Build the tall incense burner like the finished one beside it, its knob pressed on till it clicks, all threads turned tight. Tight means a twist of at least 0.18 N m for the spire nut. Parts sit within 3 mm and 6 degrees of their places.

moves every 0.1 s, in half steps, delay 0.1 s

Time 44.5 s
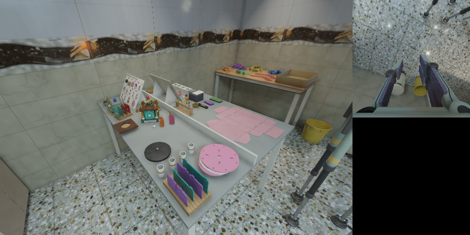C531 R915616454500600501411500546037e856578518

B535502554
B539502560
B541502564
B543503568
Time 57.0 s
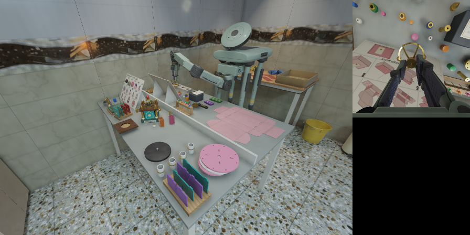C531 R492611637496600504579505439022e540577561

R540476382
R539476386502500500500
R539476386
R541476385
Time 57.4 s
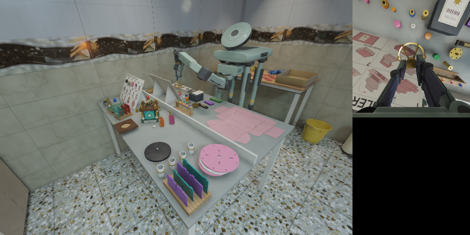C531 R501606612496600506580507440022e554578541

R541478387502500500500e576512437
R539478386
R540476382502498500500e583510449
R537478386e591496459
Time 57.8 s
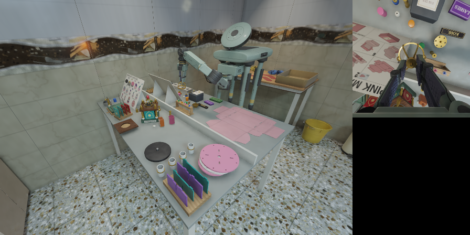C531 R509601587494600507579509440022e570581527

R531488384e583502465
R523502386e579498474
R511516381e567506478
R503524383496500499500e555504485
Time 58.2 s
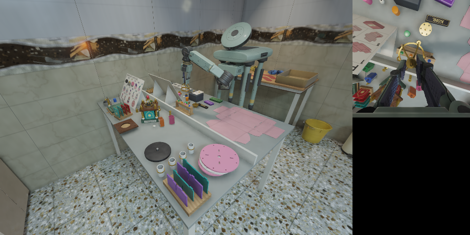C531 R516599562494600508580509440022e589581519

R499532382e546504489
R499534382497500497500e533512490
R499534380497502497500e519520488
R499534382e519500497
